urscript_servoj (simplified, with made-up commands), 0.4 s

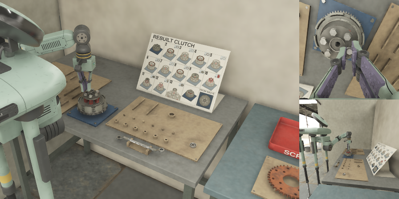R joints -87 107 61 122 59 103 111, 546 123 121, 0 0 -100, -44 90 0, 10. Torso joints 585. Base. Camera -301 -855 856, 68 50 -53, 61 -79 3
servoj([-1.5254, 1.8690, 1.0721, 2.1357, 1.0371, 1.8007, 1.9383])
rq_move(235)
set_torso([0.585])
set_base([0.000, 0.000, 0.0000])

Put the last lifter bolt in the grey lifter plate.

servoj([-1.5266, 1.8589, 1.0851, 2.1496, 1.0512, 1.7907, 1.9348])
rq_move(239)
